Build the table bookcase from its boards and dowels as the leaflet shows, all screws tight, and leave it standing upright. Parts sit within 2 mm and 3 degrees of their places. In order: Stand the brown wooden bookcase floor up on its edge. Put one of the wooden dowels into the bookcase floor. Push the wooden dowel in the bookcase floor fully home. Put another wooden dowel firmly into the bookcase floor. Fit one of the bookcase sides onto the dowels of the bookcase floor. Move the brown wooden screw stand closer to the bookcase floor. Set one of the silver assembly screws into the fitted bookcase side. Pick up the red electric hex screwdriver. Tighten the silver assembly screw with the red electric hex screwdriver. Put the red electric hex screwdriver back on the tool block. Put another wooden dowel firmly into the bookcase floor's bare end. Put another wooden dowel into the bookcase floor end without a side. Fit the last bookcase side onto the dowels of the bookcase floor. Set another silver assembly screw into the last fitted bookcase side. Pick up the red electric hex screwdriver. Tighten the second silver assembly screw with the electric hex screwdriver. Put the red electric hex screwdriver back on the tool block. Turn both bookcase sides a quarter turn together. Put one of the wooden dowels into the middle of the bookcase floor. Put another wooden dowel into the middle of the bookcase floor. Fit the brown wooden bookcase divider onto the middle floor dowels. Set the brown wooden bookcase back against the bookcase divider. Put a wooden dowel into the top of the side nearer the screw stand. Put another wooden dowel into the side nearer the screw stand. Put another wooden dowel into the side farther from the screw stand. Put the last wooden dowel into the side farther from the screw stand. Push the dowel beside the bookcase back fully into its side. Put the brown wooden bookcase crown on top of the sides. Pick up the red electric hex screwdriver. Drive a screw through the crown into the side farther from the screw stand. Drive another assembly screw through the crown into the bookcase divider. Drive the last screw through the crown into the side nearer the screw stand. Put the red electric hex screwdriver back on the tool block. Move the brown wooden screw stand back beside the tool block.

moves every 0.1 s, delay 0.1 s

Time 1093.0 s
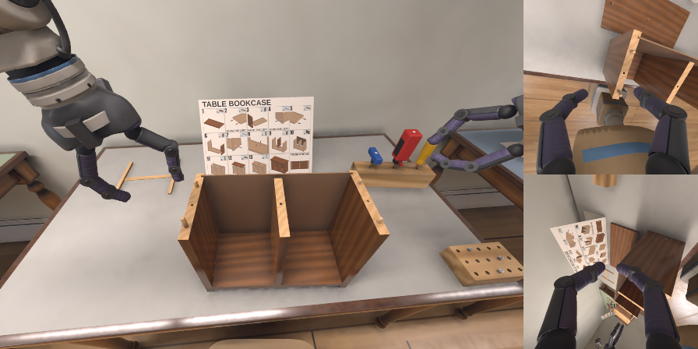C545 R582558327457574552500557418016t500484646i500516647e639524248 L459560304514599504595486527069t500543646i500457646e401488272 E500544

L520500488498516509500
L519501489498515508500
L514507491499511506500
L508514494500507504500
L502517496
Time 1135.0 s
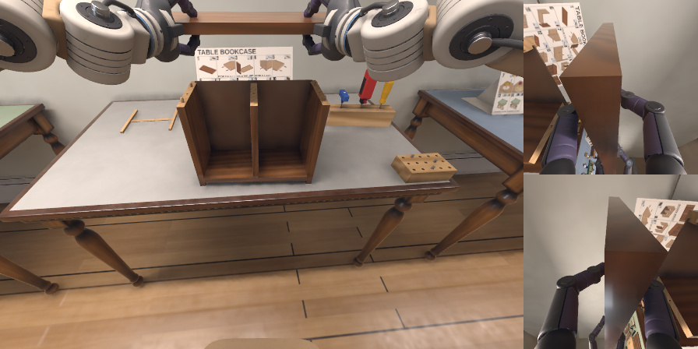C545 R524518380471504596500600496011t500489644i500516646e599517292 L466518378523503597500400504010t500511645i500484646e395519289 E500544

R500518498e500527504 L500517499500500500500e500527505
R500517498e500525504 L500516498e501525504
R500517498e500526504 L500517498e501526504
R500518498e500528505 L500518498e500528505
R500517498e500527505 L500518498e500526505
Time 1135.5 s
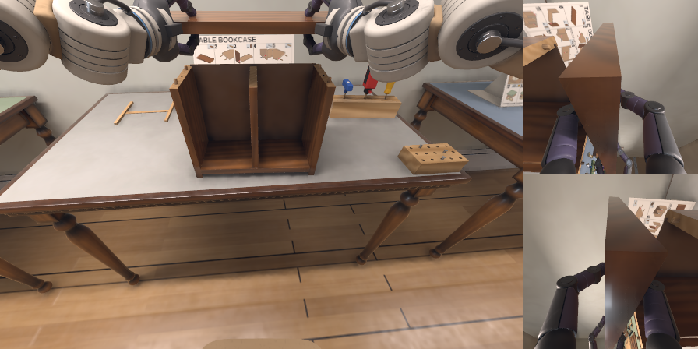C545 R524518378471504596500600496011t500489644i500516646e600520293 L466518376523504597500400504010t500511645i500484646e395522289 E500544

R501515498e500524504 L500515498e500523504
R501515498e500524504 L500515498e501525504
R501518498e500528505 L500517498e501529505
R500517498e500529505 L500517498i500552454e501529506
R500513498e500526505 L500514498e502525505
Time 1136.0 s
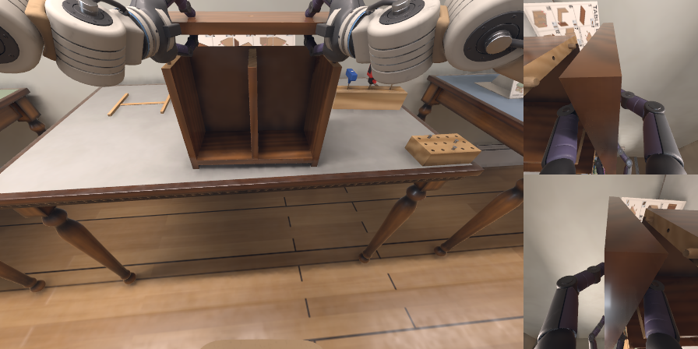C545 R524518376471504596500600496011t500489644i500516646e600523293 L466518374523504597500400504010t500511645i500484646e395525289 E500544

R501508497e499523504 L500509497e502522505
R501503497501500500500e498517504 L500503497e503517504
Re499510502 Le503511503
R500497498
hold
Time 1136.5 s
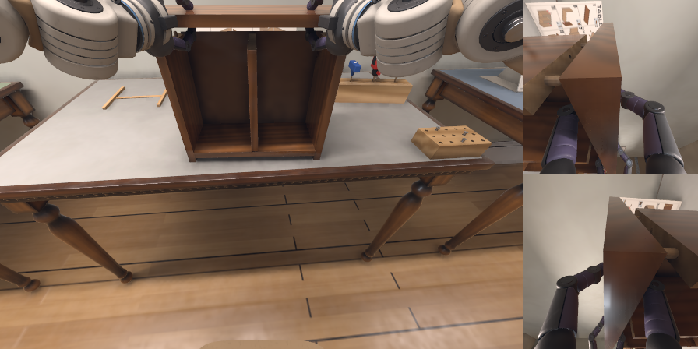C545 R524515374471503596500600497011t500489644i500516646e599524293 L466515373523503597500400504010t500511645i500484646e396526290 E500544

hold
L500498498
E501494
E501477
E500457
E500450
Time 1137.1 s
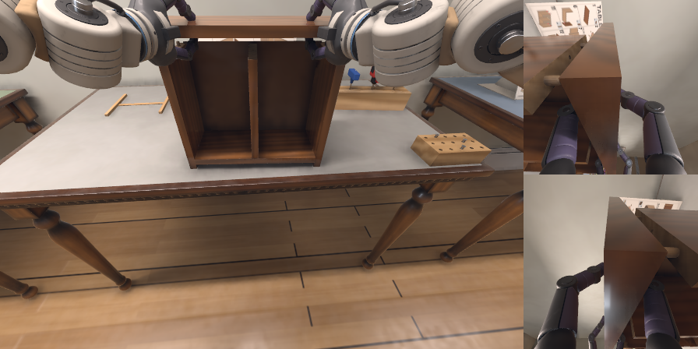C540 R524517374471503596500600497011t500489644i500516646e599525292 L466517372523503597500400504010t500511645i500484646e396528289 E500540

E500462
hold
L500498498
hold
hold
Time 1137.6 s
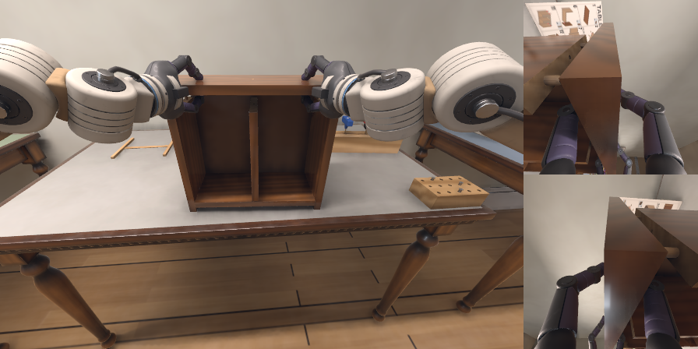C533 R524520373471503596500600497011t500489644i500516646e599528291 L466519371523503597500400504010t500511645i500484646e396531288 E500532

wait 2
R501498497 L501498497501500500500
R502498496501500501500 L502498496
hold
R501498497501500500500 Lt500467479i500552453
L500497498
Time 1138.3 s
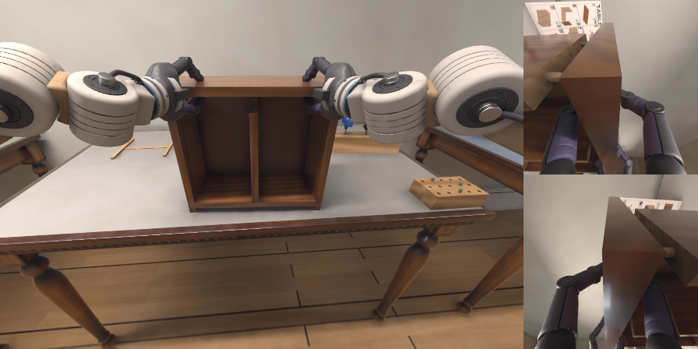C533 R524520372471503596500600497011t500489644i500516646e600529291 L466519371523503597500400503010t500511645i500484645e396531288 E500532

hold
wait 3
R500501498 L500501497501500500500
R500504498501500500500 L500505496
R500506497 L500507496
R501505497 L500506497
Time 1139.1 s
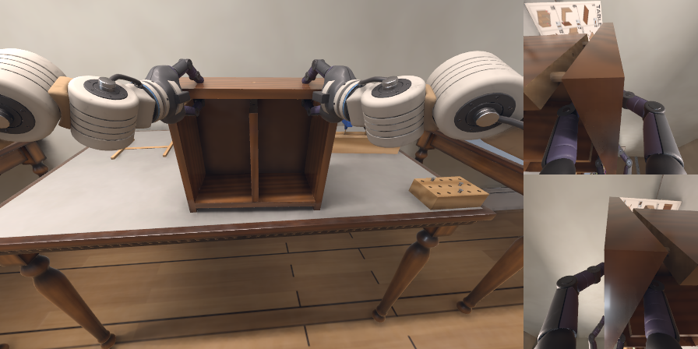C533 R524522372471502596500600498011t500489644i500516646e601530291 L466521370523502597500400502010t500511645i500484645e395532288 E500532

R500503497501499500500 L500504497501499500500
R500502498 L500503497
R501501498501500500500
hold
hold
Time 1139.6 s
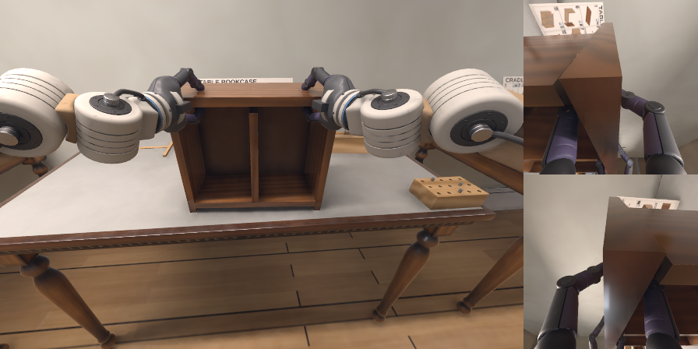C533 R524524372470502596500600498011t500489644i500516646e602531291 L466524370523501597500400501010t500511645i500484645e394534288 E500532

hold
R500497498
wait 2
R500499497 L500499498500501499500
R500500496501501500500 L499501498
R500502497 L499503498
R500502498 L500503498
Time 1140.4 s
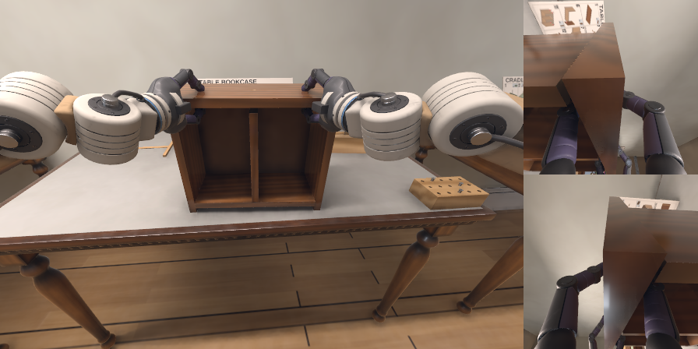C533 R524525371471501596500600499011t500489644i500516646e602532291 L466525370523501597499400501010t500511645i500484645e393535288 E500532

R501501499 L500502498
R501500498 L500500498
R500499498
L500499498
hold
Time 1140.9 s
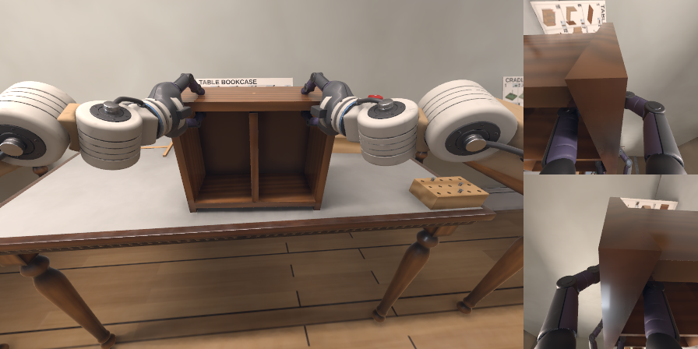C533 R524526372471501596500600499011t500489644i500516646e602532291 L466526370523501597499400501010t500512645i500485645e393535288 E500532

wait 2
R500501498 L500501498
R500506498 L500507498
R500511498 L500512498
R500514498 L500515498
R500516498t500538473i500451460 L500516499t500463477i500548455
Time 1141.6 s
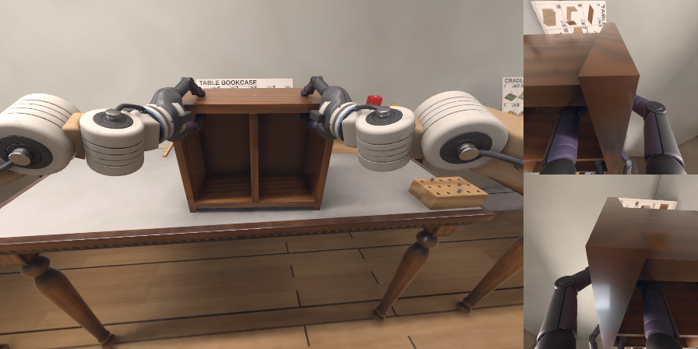C533 R524529372472500596499600500011t500484645i500511645e603534292 L466529370523499597498400500010t500516647i500489644e392537288 E500532

R500516498t500540473i500454462 L500517500t500460475i500545457
R500517498i500454459 L500517500t500456470i500543463
R500518499 L500518500
R500517499t500545471i500457461 L500518501t500452469i500539466
R500516499 L500517501
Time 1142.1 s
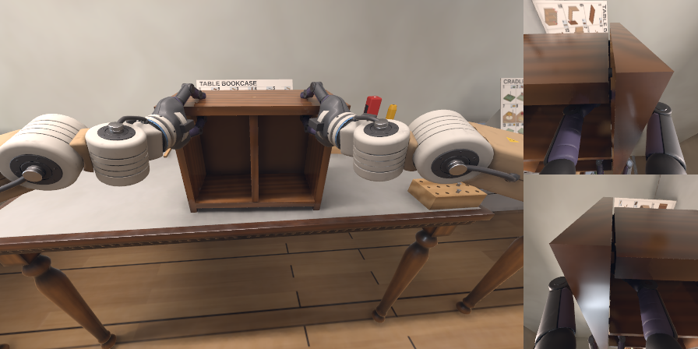C532 R524531373472498596499600501011t500475646i500502642e603536292 L466532371523498597497400499010t500525648i500498641e391539288 E500532

R500516499t500550470i500462464 L500517501t500448468i500535468
R500516499 L500517501
R500515499i500465466 Li500532470
R500515499 L500516501
hold
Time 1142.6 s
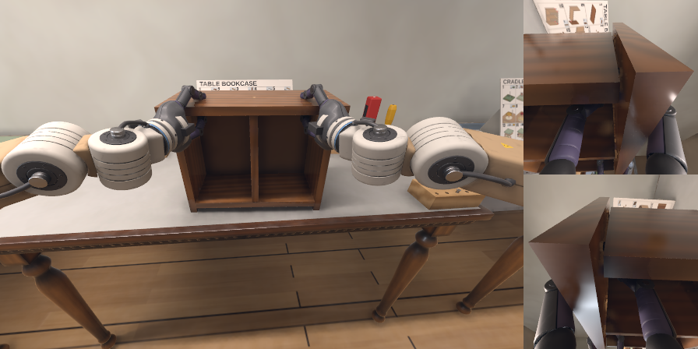C532 R524533373472498596499600502011t500470647i500498640e604537293 L466533371523498597497400498011t500530647i500503639e391540288 E500532

R500515500 L500516500
R500515500i500468469 L500516501
R500515499 L500516501i500529473
R500515499 L500517501
R500516500
